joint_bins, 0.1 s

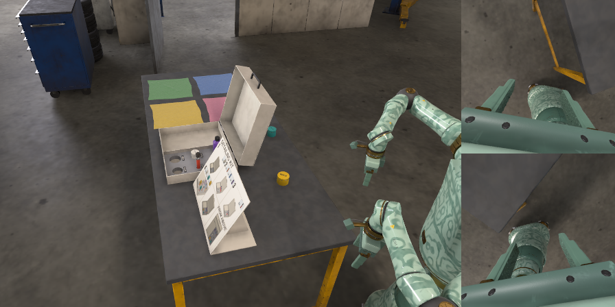R joints 109 50 -105 127 -116 97 -132, 380 -194 200, -1 0 -100, -4 -100 0, 71. L joints 88 59 -78 131 116 -113 107, 403 230 214, 18 -1 -98, -1 -100 0, 79. Torso joints 333. Base. Camera 585 1021 1160, 25 -75 -61, -95 -32 1

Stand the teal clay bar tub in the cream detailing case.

128 128 128 128 128 128 128 165 128 128 128 128 128 128 129 184 128 127 112 135
